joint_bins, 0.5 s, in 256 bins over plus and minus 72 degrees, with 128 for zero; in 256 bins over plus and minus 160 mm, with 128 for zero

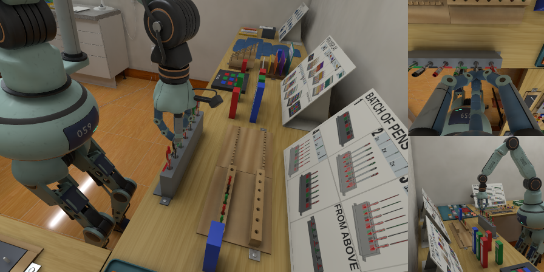R joints 10 20 119 2 34 109, 401 -72 935, 0 0 -100, -50 -86 0, 0, tips 0 -7 146, 7 4 146, -9 5 146. Torso joints 287. Base. Camera 548 -459 1270, -15 77 -62, 97 24 6

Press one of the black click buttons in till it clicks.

128 125 127 128 131 128 0 128 128 128 128 128 128 128 128 128 128 128 128 128
